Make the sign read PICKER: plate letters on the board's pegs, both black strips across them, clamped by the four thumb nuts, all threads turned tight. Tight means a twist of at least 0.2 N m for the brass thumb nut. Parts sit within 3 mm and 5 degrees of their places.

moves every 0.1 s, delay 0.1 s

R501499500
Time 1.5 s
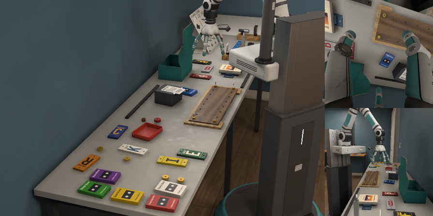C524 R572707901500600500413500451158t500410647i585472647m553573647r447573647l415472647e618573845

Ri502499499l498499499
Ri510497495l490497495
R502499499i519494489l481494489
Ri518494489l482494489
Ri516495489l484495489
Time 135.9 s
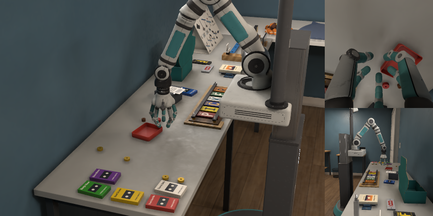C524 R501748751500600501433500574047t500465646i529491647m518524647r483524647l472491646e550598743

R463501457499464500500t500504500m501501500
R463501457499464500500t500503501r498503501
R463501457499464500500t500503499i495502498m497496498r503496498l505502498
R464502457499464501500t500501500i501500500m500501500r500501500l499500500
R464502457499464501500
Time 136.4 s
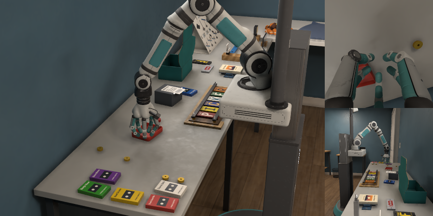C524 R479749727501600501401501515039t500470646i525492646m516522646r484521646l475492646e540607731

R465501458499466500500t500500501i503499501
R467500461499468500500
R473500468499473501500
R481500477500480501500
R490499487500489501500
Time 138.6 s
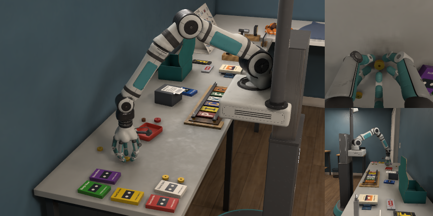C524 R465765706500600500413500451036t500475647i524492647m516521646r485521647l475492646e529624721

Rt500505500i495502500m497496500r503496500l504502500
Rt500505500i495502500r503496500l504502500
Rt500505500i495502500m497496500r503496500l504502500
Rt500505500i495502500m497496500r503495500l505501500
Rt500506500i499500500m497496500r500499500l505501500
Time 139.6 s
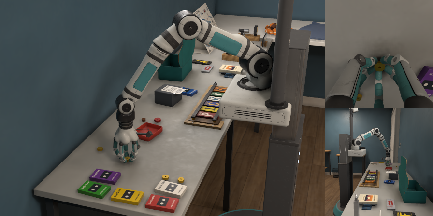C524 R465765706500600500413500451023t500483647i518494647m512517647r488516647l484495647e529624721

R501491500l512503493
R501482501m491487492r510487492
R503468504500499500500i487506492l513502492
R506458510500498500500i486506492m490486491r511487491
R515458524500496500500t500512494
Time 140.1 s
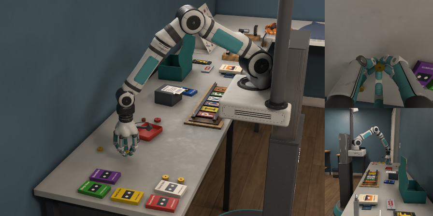C524 R466753707500600500413499450021t500483647i517494647m512516647r488516647l484496646e534615723

R523465538500494499500i485507491m489485490r511486490l514502492
R528479548500493499500t500513493i484507491m488484490r512485490l515503492
R531492553501493500500t500514492i482508489m487483488r513484488l517503490
R533498555501493500500
R533499555500493500500
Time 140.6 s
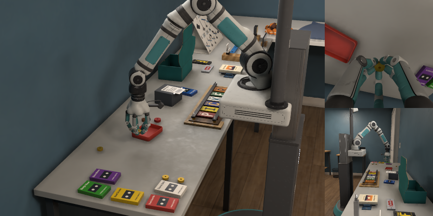C524 R481743733500600500420500440021t500484647i517494647m512516647r488515647l484496646e546601736

R533499555500492500500
R533499555501492499500
R532499554501493499500
R532499554501493500500
R532499555501492500500
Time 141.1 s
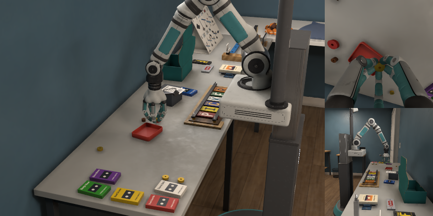C524 R499743762500600500430500429021t500484647i517494647m512516647r488515647l484496646e555596750

R533499555501492500500
R532499555501493500500
R532499555501493500500i483509489l517502490
R532500555500492499500
R532499556500492499500r514485489
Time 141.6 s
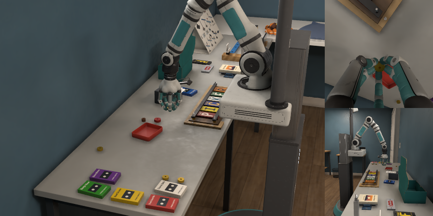C524 R517743792500600499441499419021t500484647i517494647m511516647r488515647l484495646e563594764

R532499556501493500500
R533499555501493500500
R532500555501492499500
R532500555501492499500
R532499555501493500500
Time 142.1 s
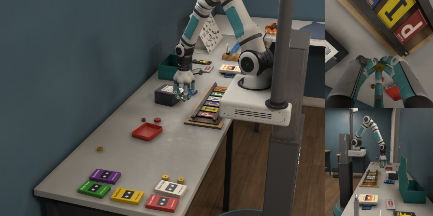C524 R535743821500600499453499412021t500484647i517494647m511516647r488515647l484495646e571596778

R532499555501493500500
R531499556501492500500
R532499555501492499500
R532499555501493499500
R532499555501493500500i483509489r515486488l516502491
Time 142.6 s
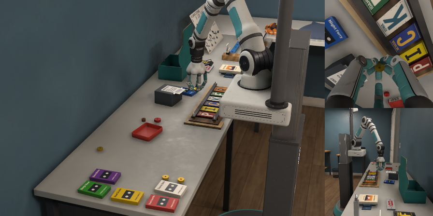C524 R553743851500600499466499406021t500484647i517494647m511516647r488515647l484495646e579602792

R532499554501493500500
R532499553501492500500
R532499553501492500500
R532499553501493499500
R530499550501493499500
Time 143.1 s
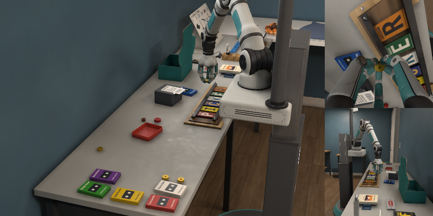C524 R571743881500600500480500402021t500484647i517494647m512516647r489516647l484495646e588614806

R527499545500494500500
R521498535501495500500
R514498523501497500500
R507498511
hold
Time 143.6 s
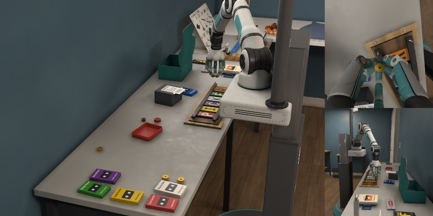C524 R581743898500600499488499401021t500484647i517494647m512516647r489516647l484495646e593624814

Rt500513493i483510489l516501491
R500499498
hold
hold
R500499498
R500499497
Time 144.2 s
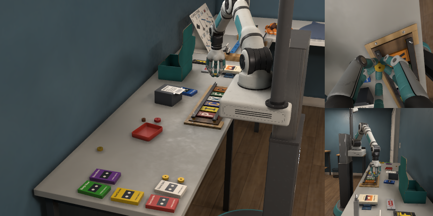C524 R581743898500600500488500401021t500484647i517495647m512516647r489516647l484495646e593624814

hold
hold
hold
R501506502
R502514504
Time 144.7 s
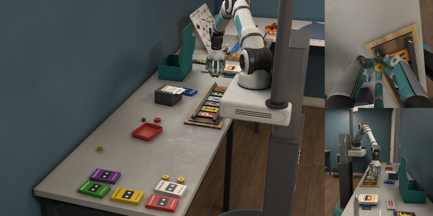C524 R581744898500600500488500401021t500484647i517495647m512516647r489516647l484495646e593624814

R502519504500501500500
R502517504
R501514502
R501509500501500500500
R501503499
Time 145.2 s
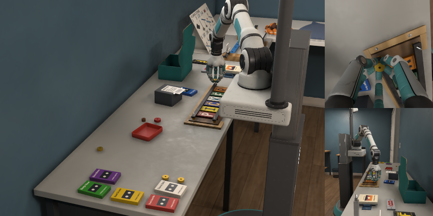C524 R581753900500600500487500401021t500484647i517495647m512516647r489516647l484495646e593631818

hold
R500499499
R500499499m487482487r515486489l515502492
hold
R501500498
R501502497
R501503497
R501503498499503500500
